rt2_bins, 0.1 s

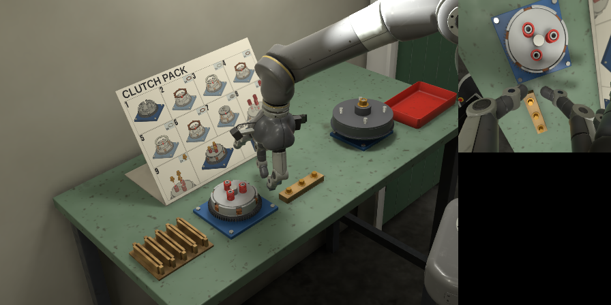R 554 35 82, 13 2 -99, 74 -67 8, 21, tips 0 -24 176, 30 123 158, 0 20 178, -30 121 160. Base. Camera 55 1055 897, 42 -72 -55, -88 -46 -7

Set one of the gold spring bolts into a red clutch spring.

0 120 119 124 122 132 149 219 128 128 128 128 128 128 128 128 128 128 129 127 128 128 128
